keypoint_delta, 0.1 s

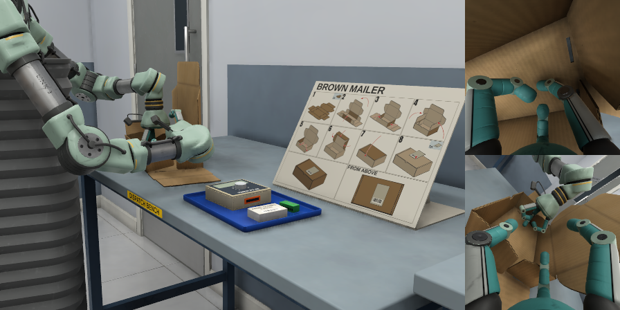R -179 215 1375, -38 4 92, 84 -39 37, 82, tips 0 -53 147, 46 26 148, -33 24 148. L -249 312 1548, 5 100 -6, -53 7 85, 11, tips 0 -3 143, 16 -9 108, -17 -9 109. Base. Camera 1125, 0 20 98, 100 0 0

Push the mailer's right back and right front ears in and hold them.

R502507502485510492516496506t500494500i505503499m482505499 L497515502485500521506500486t500536514i500500500m500500500
